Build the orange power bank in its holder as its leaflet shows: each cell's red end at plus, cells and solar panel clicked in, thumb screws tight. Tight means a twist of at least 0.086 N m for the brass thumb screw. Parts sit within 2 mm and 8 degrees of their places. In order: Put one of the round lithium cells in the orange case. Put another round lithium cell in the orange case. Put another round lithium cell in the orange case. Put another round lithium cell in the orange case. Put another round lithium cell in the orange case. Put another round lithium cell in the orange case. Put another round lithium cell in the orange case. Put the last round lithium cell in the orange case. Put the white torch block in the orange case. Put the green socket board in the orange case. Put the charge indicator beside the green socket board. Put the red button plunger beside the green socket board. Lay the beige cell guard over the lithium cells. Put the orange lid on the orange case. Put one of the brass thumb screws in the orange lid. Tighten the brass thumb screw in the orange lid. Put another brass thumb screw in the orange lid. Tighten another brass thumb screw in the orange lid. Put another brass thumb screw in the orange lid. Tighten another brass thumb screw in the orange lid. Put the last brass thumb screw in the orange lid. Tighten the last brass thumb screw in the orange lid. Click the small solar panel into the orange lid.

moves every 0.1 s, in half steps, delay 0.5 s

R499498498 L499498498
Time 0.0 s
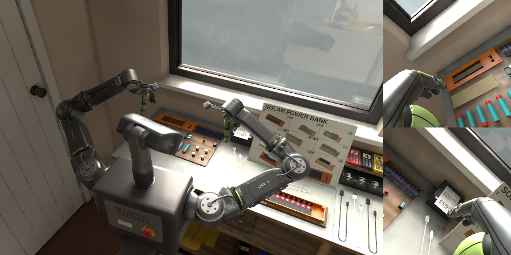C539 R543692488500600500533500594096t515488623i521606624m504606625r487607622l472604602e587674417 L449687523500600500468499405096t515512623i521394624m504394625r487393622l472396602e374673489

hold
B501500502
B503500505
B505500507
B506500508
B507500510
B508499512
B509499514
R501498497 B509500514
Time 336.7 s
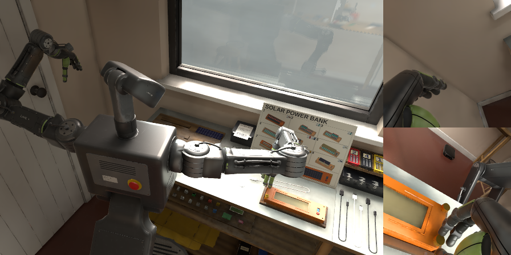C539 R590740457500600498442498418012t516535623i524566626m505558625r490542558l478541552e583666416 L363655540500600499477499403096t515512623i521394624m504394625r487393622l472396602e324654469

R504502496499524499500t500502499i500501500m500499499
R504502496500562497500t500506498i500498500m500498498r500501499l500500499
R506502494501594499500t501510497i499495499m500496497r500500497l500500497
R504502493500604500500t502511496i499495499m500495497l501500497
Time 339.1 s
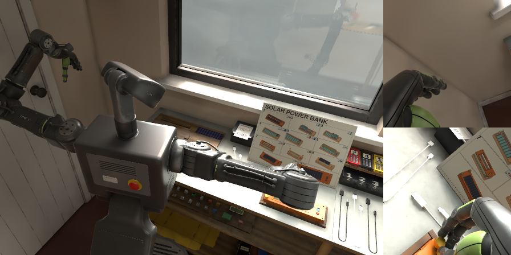C539 R591741453500600501505499600002t513539623i523563625m506550623r490543556l478542551e571648374 L363655539500600499477499403096t515512623i521394624m504394625r487393622l472396602e324654469

R492498506501516501500e500496503
R492496506501520501500e494518480
R493496507501526501500t505510497e490538465
R494496509501532499500e490546468
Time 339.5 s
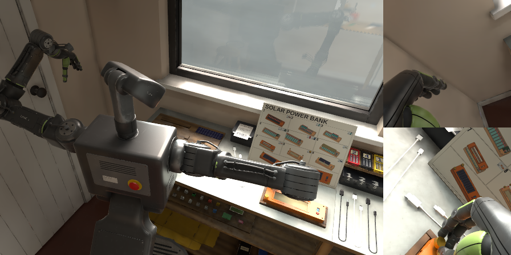C539 R591741453501600501517499599002t513539623i523563625m506550623r490543556l478542551e572643376 L363655539500600499477499403096t515512623i521394624m504394625r487393622l472396602e324654469

R493494510501534499500e493538479
R493494510503534500500e494534483
R493494510503534500500e497530489
R494494511501548501500e503534497
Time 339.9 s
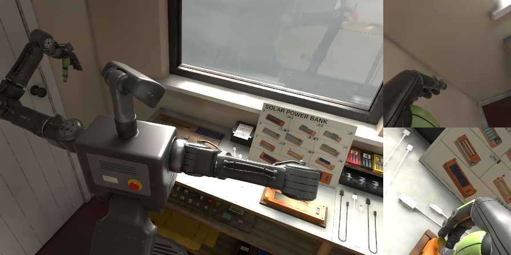C539 R591741453501600501533499595002t513539623i523563625m506550623r490543556l478542551e571646373 L363655539500600499477499403096t515512623i521394624m504394625r487393622l472396602e324654469

R493496513501576501500e516546518
R493494516501596499500
R495494517501602499500
R497494517501604499500i500498499
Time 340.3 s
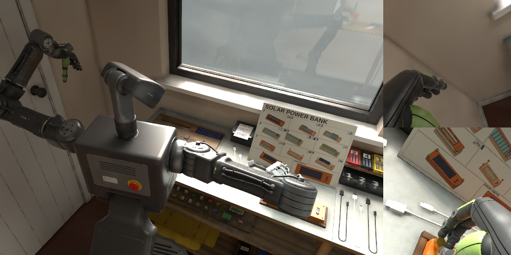C539 R591741453502600501556498583002t513539624i523563625m506549623r490543556l478542551e569653369 L363655539500600499477499403096t515512623i521394624m504394625r487393622l472396602e324654469

R497494517501604499500t507511496
R499494518501604499500
R500496517501604499500
R503496514503606497500
